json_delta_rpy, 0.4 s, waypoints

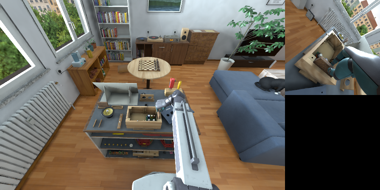R 594 42 172, 20 -3 -98, 2 100 -2, 0, tips 15 41 122, 16 63 122, 7 33 72, -8 29 64, -17 31 56. Base. Camera 36 173 879, 73 2 -69, 2 -100 0

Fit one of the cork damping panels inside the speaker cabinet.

{"arm": {"position": {"x": -0.1, "y": -2.8, "z": -23.4}, "thumb": {"thumb_x": 1.4, "thumb_y": 14.9, "thumb_z": -6.5}, "index": {"index_x": 1.7, "index_y": -12.9, "index_z": -3.0}, "middle": {"middle_x": 0.1, "middle_y": -0.2, "middle_z": -0.7}, "ring": {"ring_x": -0.2, "ring_y": 0.3, "ring_z": -1.4}, "little": {"little_x": 0.5, "little_y": 0.0, "little_z": 0.6}}, "base": {"forward": -0.2, "left": 0.0, "turn_left": 0.0}}
